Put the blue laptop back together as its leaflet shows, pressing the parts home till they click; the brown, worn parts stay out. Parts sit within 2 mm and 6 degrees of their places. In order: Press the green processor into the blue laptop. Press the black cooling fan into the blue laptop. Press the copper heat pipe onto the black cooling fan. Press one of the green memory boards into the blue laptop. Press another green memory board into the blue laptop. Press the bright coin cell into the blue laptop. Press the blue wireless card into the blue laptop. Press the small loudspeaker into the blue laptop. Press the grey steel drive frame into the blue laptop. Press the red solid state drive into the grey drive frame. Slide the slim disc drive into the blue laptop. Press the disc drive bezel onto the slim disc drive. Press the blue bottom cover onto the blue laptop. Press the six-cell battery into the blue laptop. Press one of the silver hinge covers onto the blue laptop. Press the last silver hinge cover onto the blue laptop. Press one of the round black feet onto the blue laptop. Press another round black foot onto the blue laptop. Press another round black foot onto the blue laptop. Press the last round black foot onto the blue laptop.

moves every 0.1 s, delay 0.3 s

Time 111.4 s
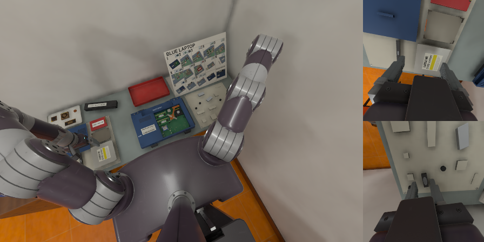C566 R580708373500600500449500586034e568586347 L375694292500600500592500540094e393571279

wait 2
R502510502500499500492
R503519505
R502519503
R501513501
R500506499
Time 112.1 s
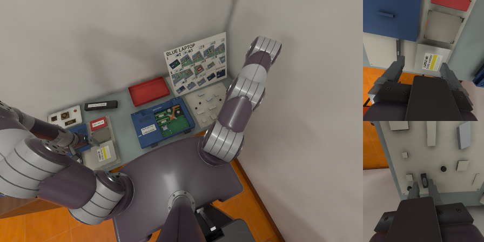C566 R581712375500600500448500586026e568591348 L376694292500600500592500540094e394571279

hold
hold
R500499499500500500482
hold
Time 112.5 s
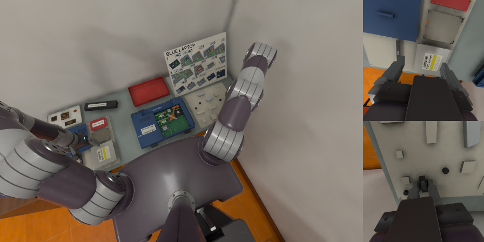C566 R581716375500600500448500586026e568594348 L375694292500600500592500540094e393571279

hold
hold
hold
hold
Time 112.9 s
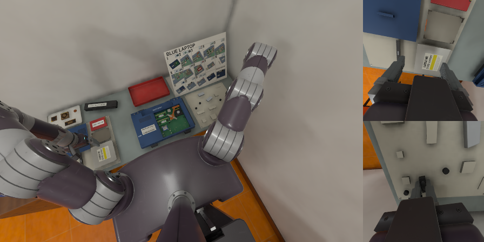C566 R581716375500600500448500586015e568594348 L375694292500600500592500540094e393571279

R500484499
R498468498
R490461493
R479463487500501500500
R466476481
R456490476499501500500
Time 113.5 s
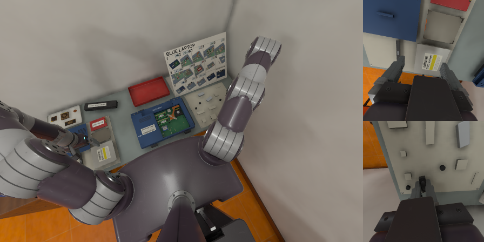C566 R579705374500600500448500586015e566584346 L375694292500600500592500540094e393571279

R453498473499502501500
R453499473
R453499472500502501500
R453499472
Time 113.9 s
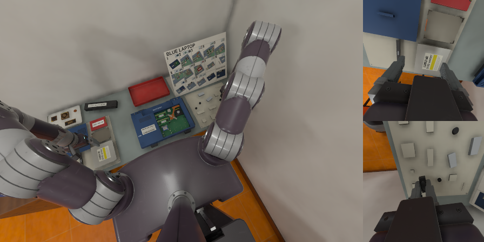C566 R562699365500600500450500587015e557574346 L376694292500600500592500540094e394571279

R453498473499502500500
R453498475
R453498474500502501500
R453499474
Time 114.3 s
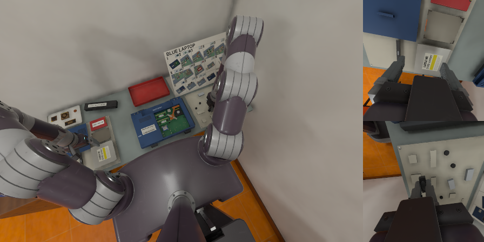C566 R542699353501600500452500588015e541572347 L376694292500600500592500540094e394571279

R453499473500501501500
R454499473500502501500
R454499473
R454499474500502502500
